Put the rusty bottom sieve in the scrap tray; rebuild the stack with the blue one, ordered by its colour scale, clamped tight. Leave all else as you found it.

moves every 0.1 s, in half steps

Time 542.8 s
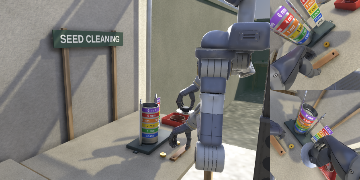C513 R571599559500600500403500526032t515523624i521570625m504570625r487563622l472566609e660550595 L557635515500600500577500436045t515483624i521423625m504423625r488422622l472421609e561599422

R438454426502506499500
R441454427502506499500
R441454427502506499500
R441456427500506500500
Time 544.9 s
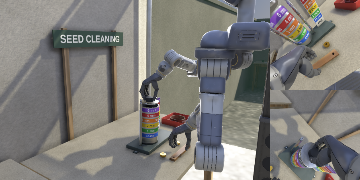C513 R519580542500600500406500534032t515523624i521570625m504570625r487563622l472566609e590548594 L557635516500600500577500436045t515483624i521423625m504423625r488422622l472421609e561599423

R502506496501500504500 L502514499500504500500
R502514496500500507500 L502528499500506500500t500496500i500504500m500504500r500504500l500505500
R502520496 L502530499t500495500i500505500m500505500r500505500
R503522498t502521494i500487497m500493498 L502524499t500495500i500505500m500505500r500505500l500506500
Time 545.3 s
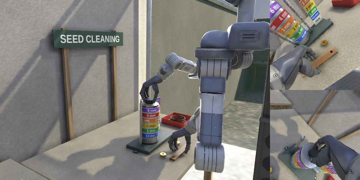C513 R518583541497600500406497534032t515523624i521570625m504570625r487563622l472566609e591550594 L557640516500600500575500434039t515481624i521426625m504426625r488426622l472424609e561599421

Rt501507498i500496499m500498499 L502514499t500496500i500505500m500505500r500505500l500506500
R502502499t500499500i500501500m500501500r500501500l500501500 Lt500496500i500505500m500505500r500505500l500505500
Rt500498500i499502500m500502500r500503500l500503500 Lt500496500i500505500m500505500r500505500l500505500
R502498499t500497500i500503500m500503500r500504500l500504500 Lt500495500i500505500m500505500r500505500l500505500
